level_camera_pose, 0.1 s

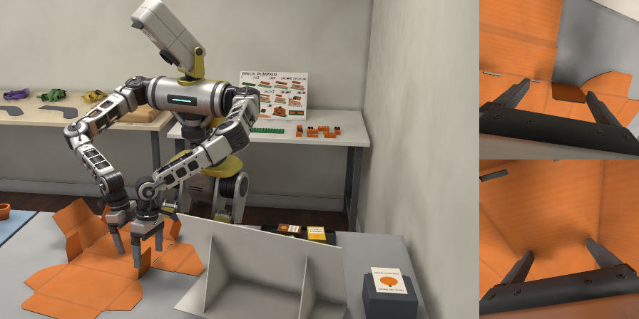R -353 836 1426, 21 97 -8, 35 0 94, 102. L -270 800 1285, -3 100 -9, -36 -9 -93, 108. Base. Camera 853, 0 36 93, 100 0 0
R412709606521597492535500594102 L433700571497600491464491407108 B500500500

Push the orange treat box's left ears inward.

R412712607521597492534500594102 L434697574499600496464496407108
